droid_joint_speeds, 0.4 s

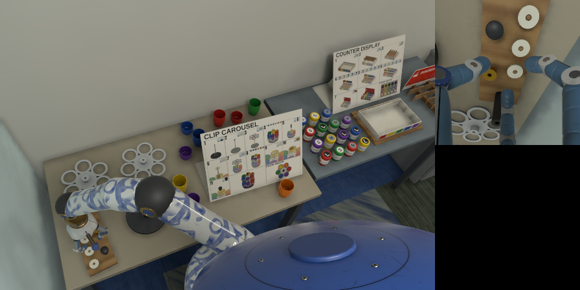R joints -30 48 5 84 -5 49 -21, 509 295 102, -1 0 -100, 54 84 -1, 46, tips 0 -31 147, 27 16 146, -27 16 146. Torso joints 582. Base. Camera -48 326 1298, 39 -43 -82, -67 -74 7

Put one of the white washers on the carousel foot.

[-0.01, 0.38, -0.05, -0.50, 0.04, 0.11, 0.15, 0.67, 0.000, 0.000, 0.000, 0.000, 0.000, 0.000, 0.000, 0.000, 0.000, 0.000, 0.000, 0.000, 0.000]
